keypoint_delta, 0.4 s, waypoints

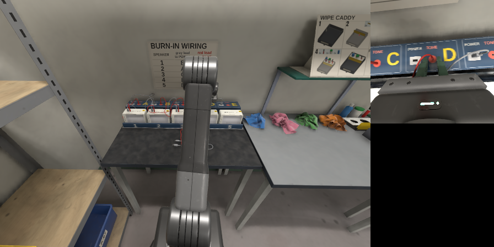R 146 495 862, 1 78 62, 100 0 -1, 23. Base. Head 3 38. Camera 623, 0 62 79, 100 0 0

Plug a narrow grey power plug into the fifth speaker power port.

R487354457506544415505544407 B500500500
